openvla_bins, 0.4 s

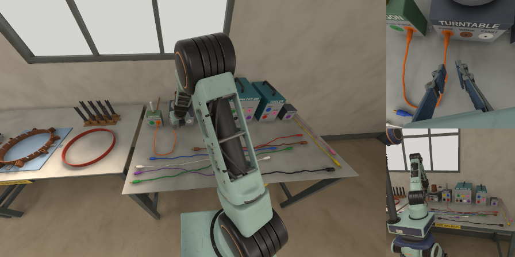R -102 -14 843, -18 35 92, 90 -31 30, 26. Base. Head -4 46. Camera 1482, 0 -70 -72

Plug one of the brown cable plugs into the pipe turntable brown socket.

172 157 106 128 61 60 56 128 128 128 128 128
